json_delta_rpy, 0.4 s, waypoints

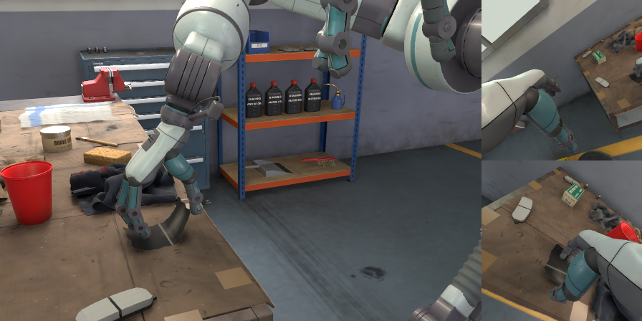R 756 -209 899, -23 3 -97, 97 -10 -23, 78, tips 21 9 153, 30 107 155, 6 108 155. L 652 187 1226, 0 0 -100, -100 0 0, 119, tips 22 14 152, 30 -130 154, 6 -130 154. Camera 985 520 1272, -43 -84 -33, -89 46 0

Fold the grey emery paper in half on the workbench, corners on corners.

{"right": {"position": {"x": 7.8, "y": -3.1, "z": -2.6}, "rotation": {"roll": -0.9, "pitch": -6.1, "yaw": 4.8}, "grip": 0.69, "thumb": {"thumb_x": 0.1, "thumb_y": -1.7, "thumb_z": 0.0}, "index": {"index_x": 0.0, "index_y": 1.6, "index_z": 0.0}, "middle": {"middle_x": 0.0, "middle_y": 1.6, "middle_z": 0.0}}, "left": {"position": {"x": 0.1, "y": 0.1, "z": 0.0}}}
